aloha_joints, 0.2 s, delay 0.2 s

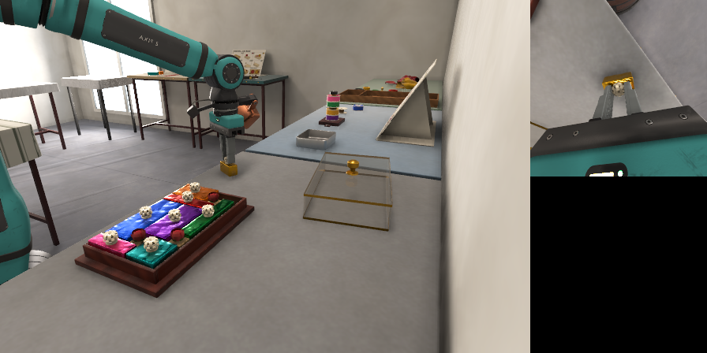R joints -64 -6 118 0 68 0, 284 459 847, 0 0 -100, -90 43 0, 20. Camera 807 -220 1137, -47 79 -38, 86 51 -1
[-1.120, -0.103, 2.060, -0.005, 1.183, -0.005, 0.19]

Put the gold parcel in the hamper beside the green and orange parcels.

[-1.104, -0.131, 2.003, 0.002, 1.262, -0.076, 0.00]
